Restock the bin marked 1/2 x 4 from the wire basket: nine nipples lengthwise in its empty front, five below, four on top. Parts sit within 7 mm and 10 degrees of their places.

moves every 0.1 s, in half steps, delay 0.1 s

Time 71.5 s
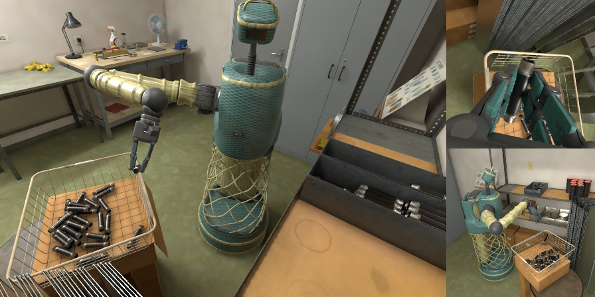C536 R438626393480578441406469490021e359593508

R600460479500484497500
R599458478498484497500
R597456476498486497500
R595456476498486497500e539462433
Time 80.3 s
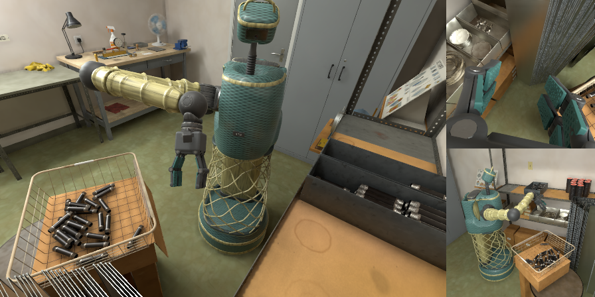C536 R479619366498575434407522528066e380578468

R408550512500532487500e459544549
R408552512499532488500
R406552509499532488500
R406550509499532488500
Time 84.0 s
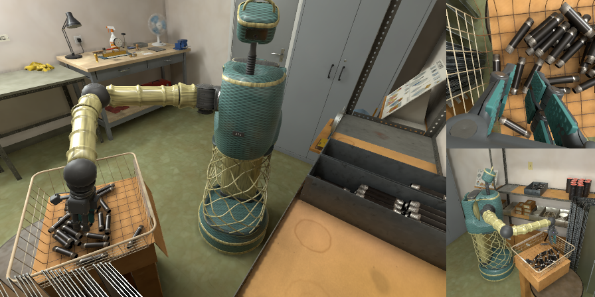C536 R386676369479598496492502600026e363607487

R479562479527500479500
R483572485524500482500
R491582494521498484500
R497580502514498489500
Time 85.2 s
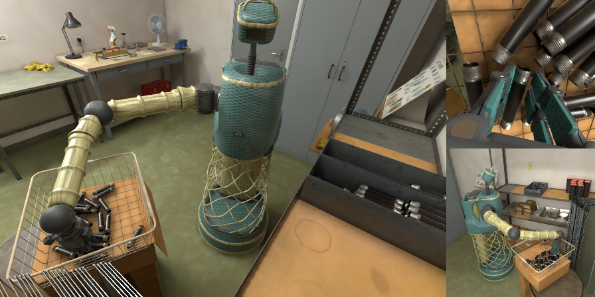C536 R381707367498598520489479597026e370621471

hold
hold
hold
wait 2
R500484497
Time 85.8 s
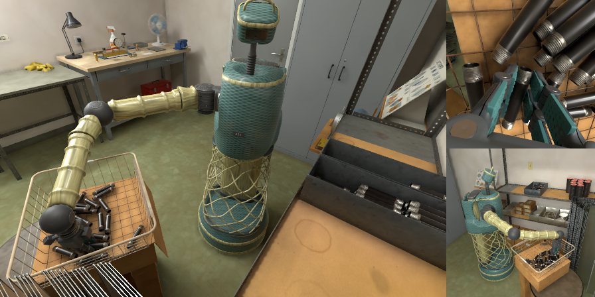C536 R381707366498598521490479597021e370621471

R501466494
R502442493491498504500
R502426493480498507500
R502416496473498508500
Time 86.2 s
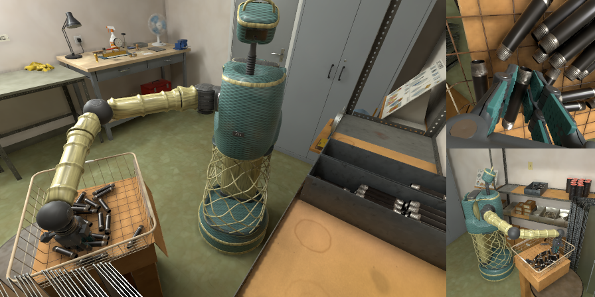C536 R381700365497598518490482598021e369618472

R500416497467498510500e471476565
R503416498466498511500
R506414498464496512500
R513414498464494512500
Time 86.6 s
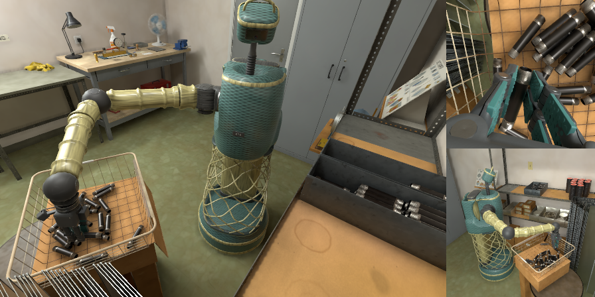C536 R381682365489599494489505599021e363611485

R523416497467490513500
R538420494471486515500
R552424493472482516500
R570430492478476517500e498488511
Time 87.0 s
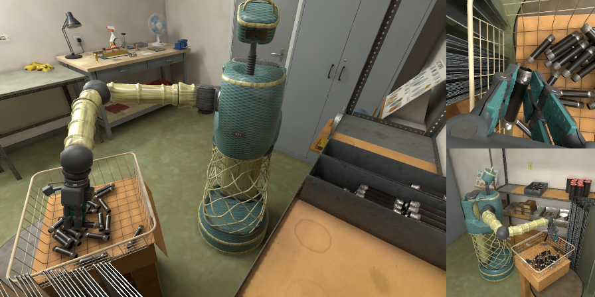C536 R386664364480593468480528594021e360606496

R580436492483472518500e502488499
R587442492486470518500e506484488
R591442491488470517500
R594442491488468517500
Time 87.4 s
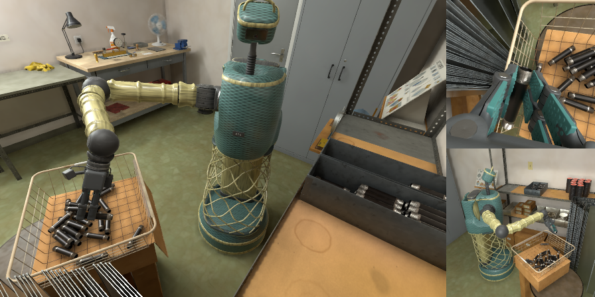C536 R403649362476584451457537583021e360603497

R594442491491468517500
R594442491494468515500
R598444490497468515500
R600446492498468514500e521472459
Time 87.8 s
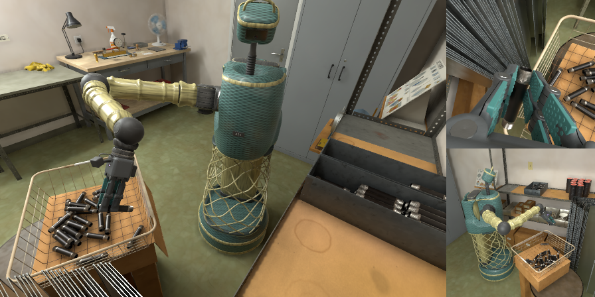C536 R424637361479577440434535567021e363596491

R600448492500468513500
R600448492500468513500
R600448492502468513500
R600448492502468513500
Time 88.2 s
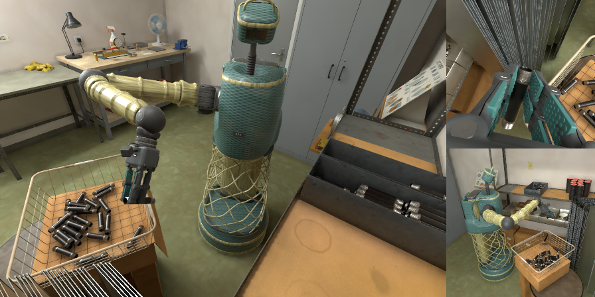C536 R445625359486574435417527548021e368589482

R600446492502468513500e538462451
R600448492502468513500e540466450
R600450492501468514500e544462452
R600450492500470513500e545460453
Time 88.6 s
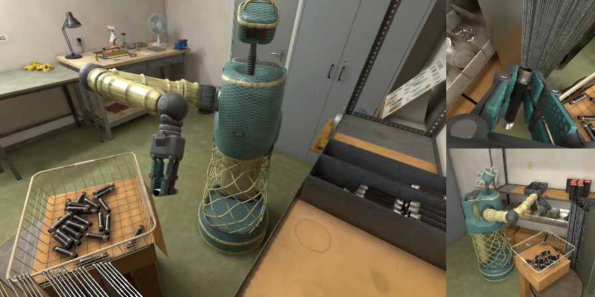C536 R467614357494575434405516527021e377580471

R598450493500470513500e548462454
R598448493500468513500e550462457
R600448492500468513500e553462457
R600450492498468514500e554464456
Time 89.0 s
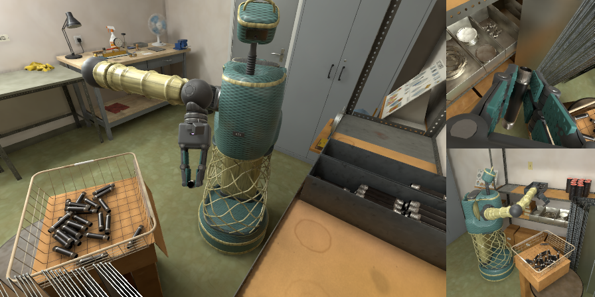C536 R489603356502575434400506504021e388571460

R600450492497468512500e556468458
R601454494500466513500e558470458
R601458494501466514500e564472456
R602462492502466513500
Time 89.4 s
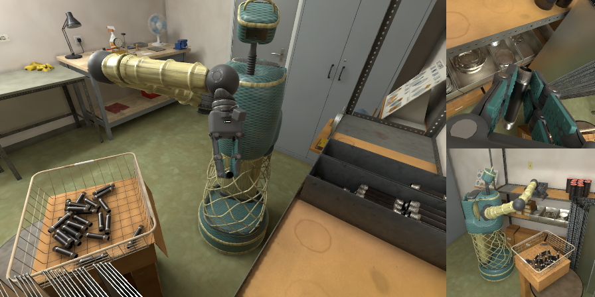C536 R511593354510575435402495479021e401563450

R605468493505466514500
R604470494505466514500
R601474494505466514500
R599478495508466514500e580494454
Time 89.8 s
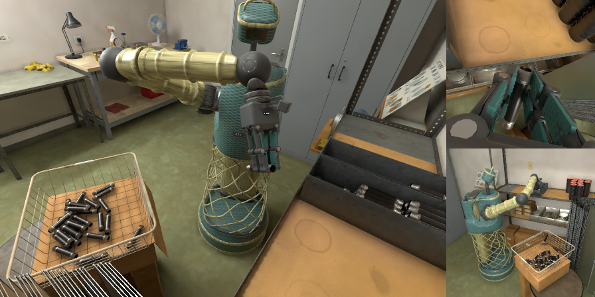C536 R534585352518579441412486455021e418557440

R596482494510466513500
R585486493508470511500
R570488497506476511500
R550490500503484508500
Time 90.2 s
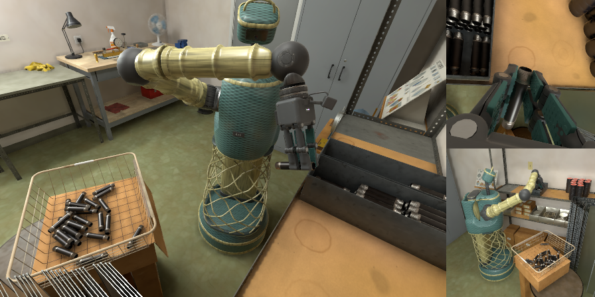C536 R555581351523585452428482433021e435556431

R532494499502490503500
R514498499501494502500
hold
hold
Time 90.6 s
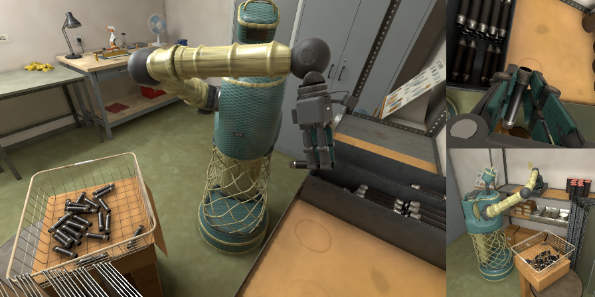C536 R563580351523587456435480426021e443556428

hold
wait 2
R498500501
hold
hold
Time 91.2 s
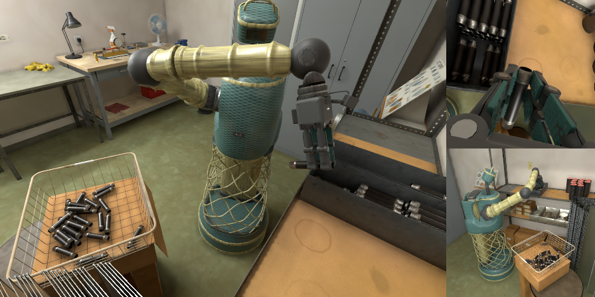C536 R563580351523587456435480426021e443556428

hold
R508500501504500502500
R518504504509498506500
R531508504514498509500
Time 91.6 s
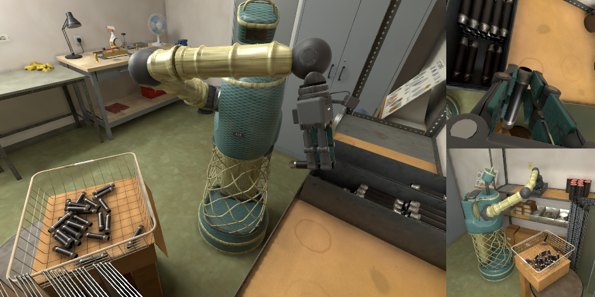C536 R563581351523588458436481426021e444556428

R539510505518498511500
R549512508524498515500
R553514510528496517500
R557516509528496517500
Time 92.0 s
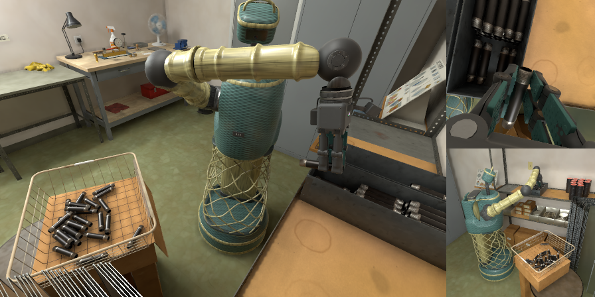C536 R572583352514595474438488422021e458555424

R557520509528498517500
R554530512528498517500
R550544510527496515500
R531562504517498509500
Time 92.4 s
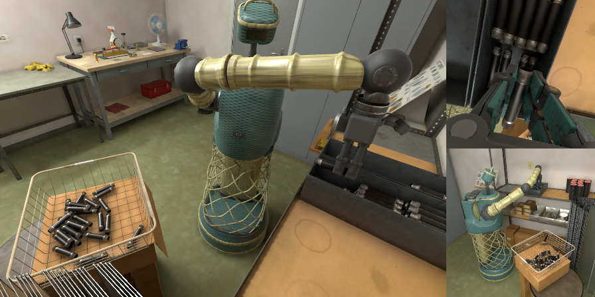C536 R585589355503600495441498419021e480557420

R511572502
R498560501
R497546502
R501534502
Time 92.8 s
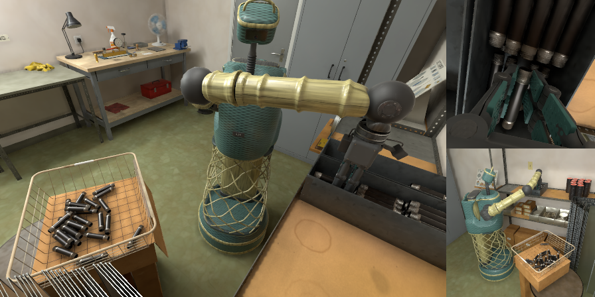C536 R587603355500600500442500419021e485564416

R502526499
R500520500
R498518501500500500510
R500510500500500500505
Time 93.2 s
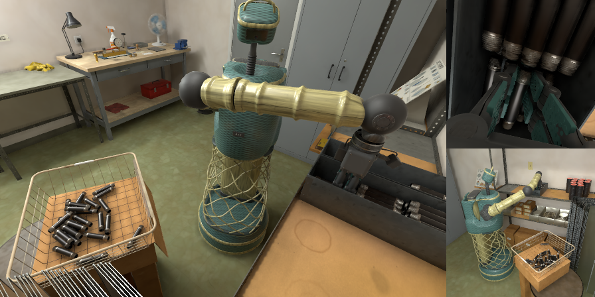C536 R587609355500600500442500419021e484567415

R500502500
hold
hold
hold
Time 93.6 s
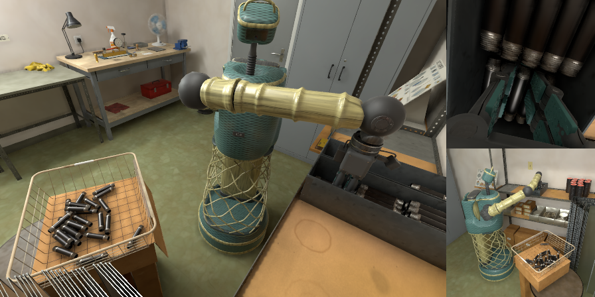C536 R587610355500600500442500419026e483567414

R500484500
R500464500
R501440502
R498422504499500498500
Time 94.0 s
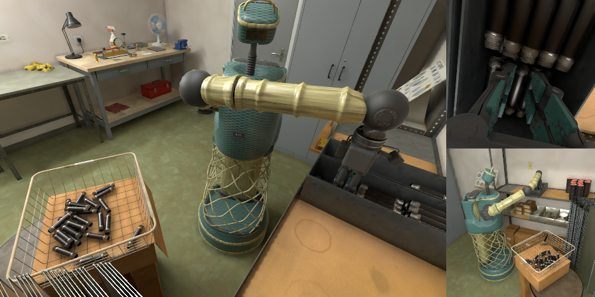C536 R587605355500600500442500419026e484565415

R484408502494500492500
R465408504488500484500
R445424507480502477500e401476518
R432448509475506477540e373486521
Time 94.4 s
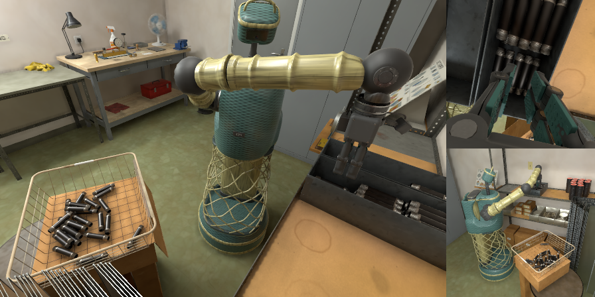C536 R582585356508599493442499419026e480558419

R423476511473512481500e365490527
R422498514471516485500e368492535
R421512518470518487500e373498541
R416518519470520487500
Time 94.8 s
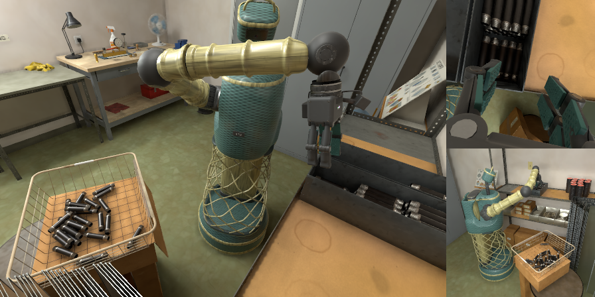C536 R568581358519594473435492425066e452555425

R411524518472522489500
R406528519473522491500
R403536521477522493500
R403542521481522492500e406520551
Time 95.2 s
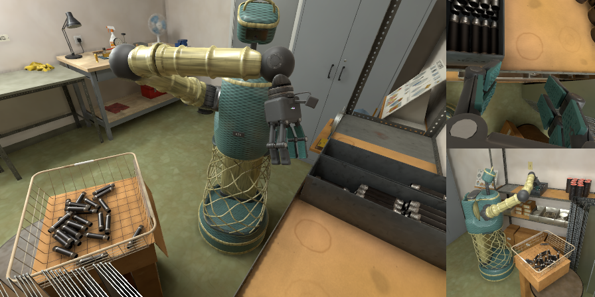C536 R548586362521584449423483439066e426555437

R405550520487522492500e414530545
R406556519492520496500e424530543
R412560519499520498500e433528541
R415564520503520498500e439532539
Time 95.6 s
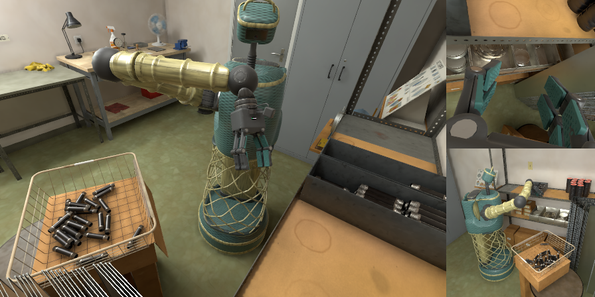C536 R524599367515576437412481456066e406560448

R413564518503518498500e441536538
R412566517503518498500e442538539
R413566518503518498500e446538541
R413566518503518498500e447540543
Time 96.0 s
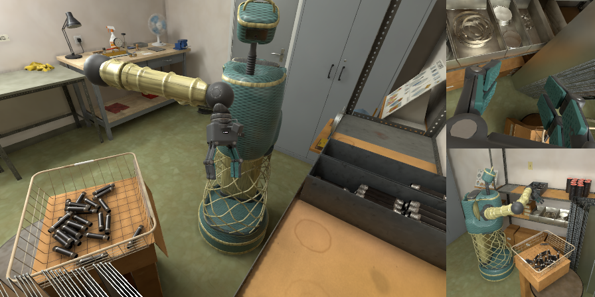C536 R505613371508577436406484469066e392568457

R414564515502520499500e450538543
R414566515502520499500e453542544
R414564515502518499500e452546546
R411564515502518499500
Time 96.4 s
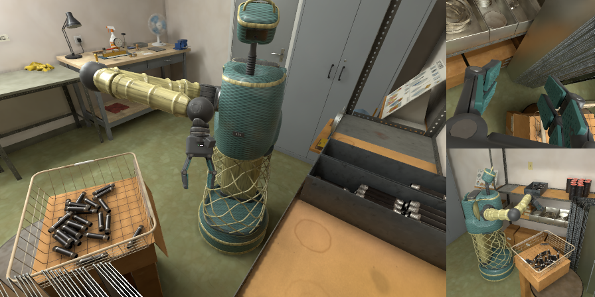C536 R485628374501577436403486482066e380578467

R409564516502520496500
R412562519505520494500
R410558521507518492500
R409554522507518490500e454548575
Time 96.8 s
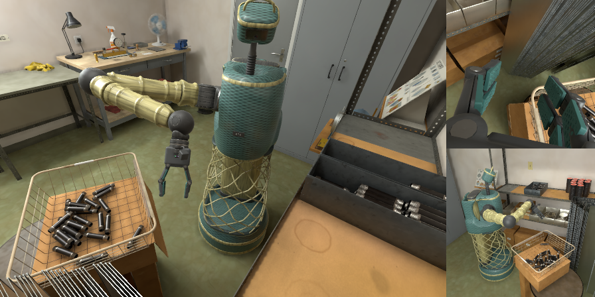C536 R465642378495579439401491496066e370588479

R407552526506518488500e458552580
R407552526506516485500e463550583
R408550527508516484500e465544589
R411548528509516483500e473542583
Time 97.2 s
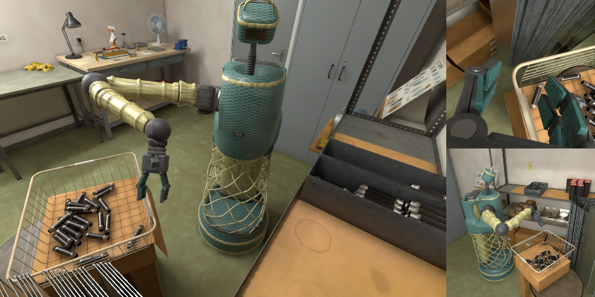C536 R445653383496582443400501509066e361599497

R421540525508514484500
R434534522508512487500
R452524516506510491500
R469514509504506495500
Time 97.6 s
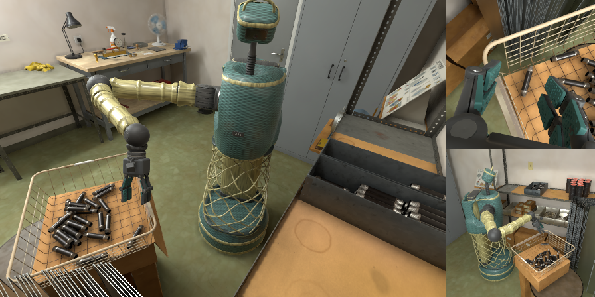C536 R428662389501586448403512519066e356606514

R485506504500502497500
hold
hold
hold
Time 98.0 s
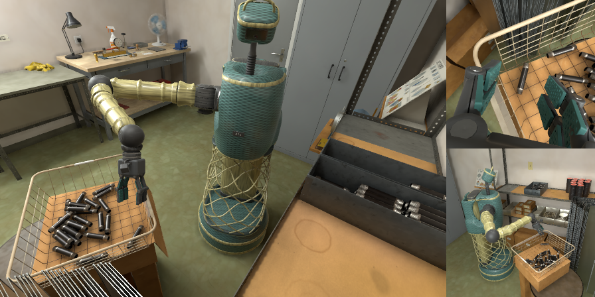C536 R425663389502586449403514521066e355608518

hold
hold
hold
R503498500
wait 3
R499508496506500498464
R497520492511498494500
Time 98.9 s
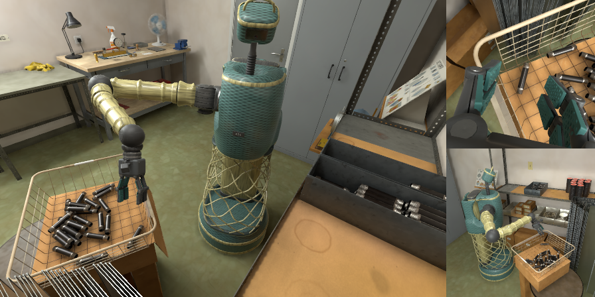C536 R425663390501586449403514521066e355608518

R493534485516496491500
R490546480522494486500
R485554477528492484500
R483560475531492481500
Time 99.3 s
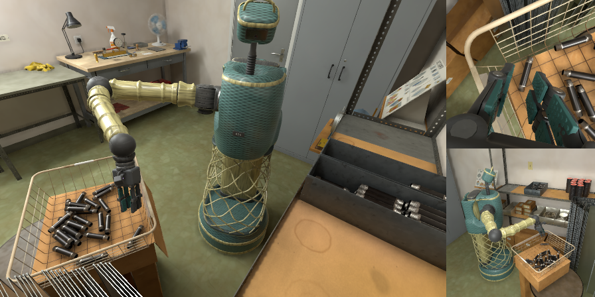C536 R423670387509591460404518520030e356608512

R485568474531492481500e511518442
R487576477529494483500e512526440
R493586485526494485500e514532442
R498590491520494487500
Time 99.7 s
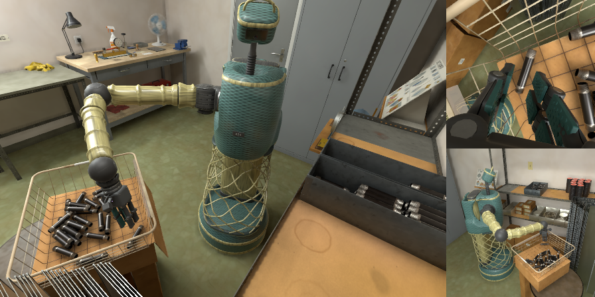C536 R419688381525596486406528520030e358611500

R508580497512498493500
R516562498
R514542499500500500500
R510528500
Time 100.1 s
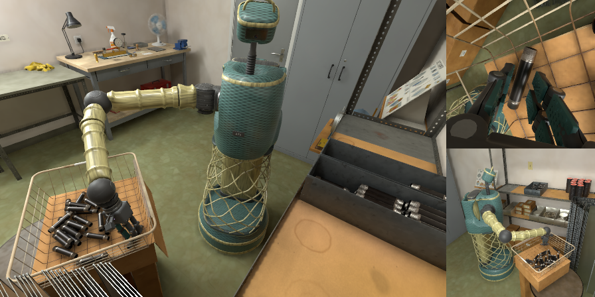C536 R421704379530595494407531521030e361617491

R504514499
hold
R503504498500500500470
hold
